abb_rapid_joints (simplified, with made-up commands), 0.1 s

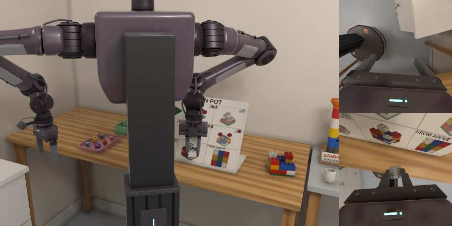R joints 71 61 -125 139 -57 -44 -3, 176 -203 96, 0 0 -100, -33 -94 0, 30. L joints 79 96 -122 127 -52 -23 -123, 232 367 95, 0 0 -100, 82 57 0, 110. Torso joints 828. Base. Camera -1033 104 663, 94 -16 -31, -17 -99 1
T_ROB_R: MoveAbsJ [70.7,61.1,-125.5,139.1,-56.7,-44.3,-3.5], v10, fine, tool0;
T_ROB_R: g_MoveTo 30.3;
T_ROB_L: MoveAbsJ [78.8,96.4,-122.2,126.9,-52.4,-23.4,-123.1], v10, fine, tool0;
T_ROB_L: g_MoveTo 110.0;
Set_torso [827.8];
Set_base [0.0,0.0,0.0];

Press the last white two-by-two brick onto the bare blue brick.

T_ROB_R: MoveAbsJ [74.6,76.7,-135.2,142.2,-45.8,-46.4,-23.3], v800, fine, tool0;
T_ROB_R: g_MoveTo 20.3;
T_ROB_L: MoveAbsJ [78.9,96.5,-122.1,127.0,-52.7,-23.3,-123.0], v10, fine, tool0;
Set_torso [826.7];
Set_base [0.0,0.1,0.0];
